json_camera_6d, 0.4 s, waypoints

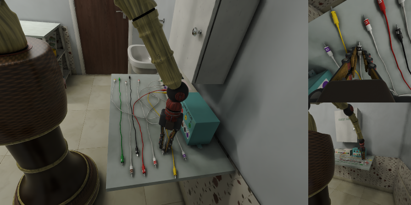R 49 198 719, -14 86 48, -97 -22 11, 18. Base. Camera 604, 11 -79 -60
{"arm": {"position": [0.049, 0.198, 0.719], "rotation": [-0.202, 0.454, -0.868, -0.969, -0.220, 0.111], "gripper": 0.018}, "base": [0.000, 0.000, 0.000]}

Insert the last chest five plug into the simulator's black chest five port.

{"arm": {"position": [0.049, 0.199, 0.719], "rotation": [-0.202, 0.453, -0.868, -0.969, -0.221, 0.110], "gripper": 0.000}, "base": [0.000, 0.000, 0.000]}
